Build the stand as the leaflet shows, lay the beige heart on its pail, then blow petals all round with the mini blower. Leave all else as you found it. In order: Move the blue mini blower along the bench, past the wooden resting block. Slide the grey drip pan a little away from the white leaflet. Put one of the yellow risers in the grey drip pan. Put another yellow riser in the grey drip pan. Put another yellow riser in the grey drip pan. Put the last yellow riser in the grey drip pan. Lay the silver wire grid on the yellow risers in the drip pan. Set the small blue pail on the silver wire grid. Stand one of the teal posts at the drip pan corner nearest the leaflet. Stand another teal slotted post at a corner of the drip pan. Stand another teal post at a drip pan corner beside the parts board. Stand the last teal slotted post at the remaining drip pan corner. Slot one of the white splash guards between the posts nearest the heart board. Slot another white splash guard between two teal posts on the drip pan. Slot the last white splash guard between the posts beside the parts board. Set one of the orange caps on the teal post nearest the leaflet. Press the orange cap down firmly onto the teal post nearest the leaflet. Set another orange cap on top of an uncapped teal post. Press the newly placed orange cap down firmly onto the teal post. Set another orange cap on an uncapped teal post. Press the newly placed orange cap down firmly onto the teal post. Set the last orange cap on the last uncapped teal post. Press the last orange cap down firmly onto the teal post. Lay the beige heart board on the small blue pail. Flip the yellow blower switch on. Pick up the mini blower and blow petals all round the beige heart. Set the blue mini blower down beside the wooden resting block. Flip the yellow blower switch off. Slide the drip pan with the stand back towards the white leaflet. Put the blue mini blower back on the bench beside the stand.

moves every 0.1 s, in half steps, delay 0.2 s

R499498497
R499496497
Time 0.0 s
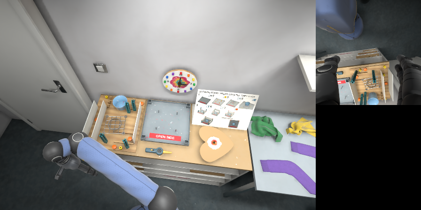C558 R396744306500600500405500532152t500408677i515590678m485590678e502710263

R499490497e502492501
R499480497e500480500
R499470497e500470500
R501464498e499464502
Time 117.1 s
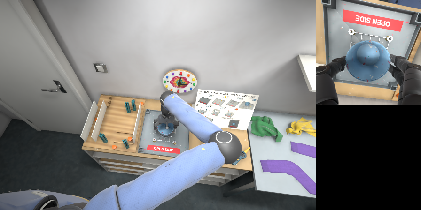C558 R511802389500600500400500503106t500433676i515562678m485562678e557665305

R498512496
R498506496
hold
hold
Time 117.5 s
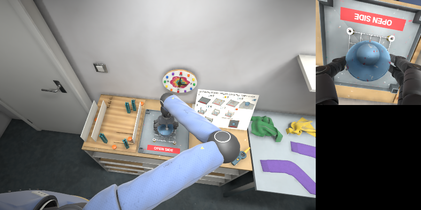C558 R511805389500600500400500503106t500433676i515562678m485562678e556667305

Rt500505501i500496500m500497500
Rt500499500i500499500m500499500
Rt500499500i500501500m500501500
Rt500498500i500503500m500503500
Rt500497500i500504500m500504500
Rt500493500i500509500m500508500
Ri500509500m500508500
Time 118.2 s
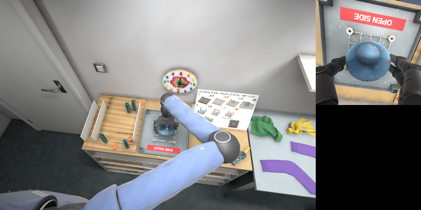C558 R511805389500600500400500503111t500430676i515564678m485564678e556667305

Rt500497500m500506500
hold
hold
hold
hold
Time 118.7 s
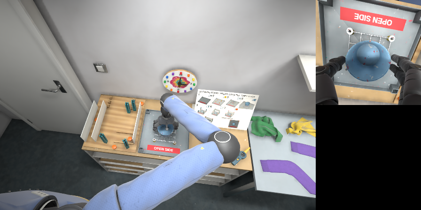C558 R511805389500600500400500503125t500425676i515573678m485573678e556667305

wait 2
R498470499
R497442498t500509500i500495500m500497499e506474487
R489414495502498501500t500516500i500487500m500489499e509466477
R474406489506494502500i500487500m500488500e513466468
R442428472512486504500t500506500i500487500m500487500
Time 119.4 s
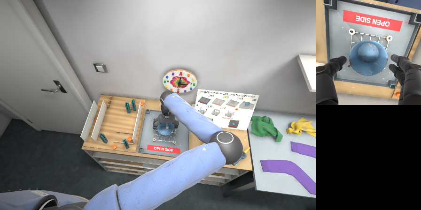C558 R511797389499600501400499503118t500430676i515570678m485570678e557664304

R406458459520478506500t500502500i500487500m500487500
R386486447524472507500t500502500i500487500m500488500
R381490447529470508500t500506500i500488500m500487500e519520448
R376492443530468509500t500509500i500488500m500488500e518524449
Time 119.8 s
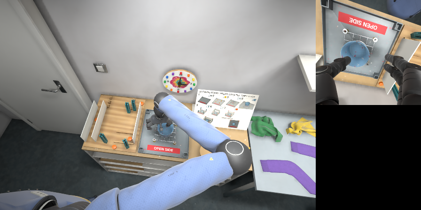C558 R496784383495599512401497490091t500440676i515553678m485554678e561660294

R373492444529468511500t500509500i500488500m500488500e517528451
R376492443529468511500t500512500i500488500m500488500e514528459
R376496443529468511500t500512500i500488500m500488500e512534465
R380494448529470511500t500512500i500495500m500489500
